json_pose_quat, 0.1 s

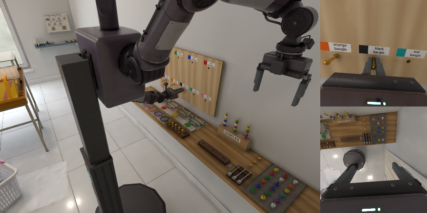R 369 -506 522, 0 0 -100, 0 -100 0, 110. L 642 247 168, 100 0 0, 0 -100 0, 11. Base. Camera -214 -731 793, 48 71 -51, 82 -57 -2
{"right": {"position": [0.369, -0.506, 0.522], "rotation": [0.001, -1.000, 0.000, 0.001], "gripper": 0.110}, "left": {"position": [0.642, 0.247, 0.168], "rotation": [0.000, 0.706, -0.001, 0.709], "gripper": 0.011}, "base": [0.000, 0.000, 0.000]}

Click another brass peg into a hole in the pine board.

{"right": {"rotation": [0.001, -1.000, 0.000, 0.002]}, "left": {"position": [0.657, 0.247, 0.169], "gripper": 0.000}, "base": [0.000, 0.000, 0.001]}
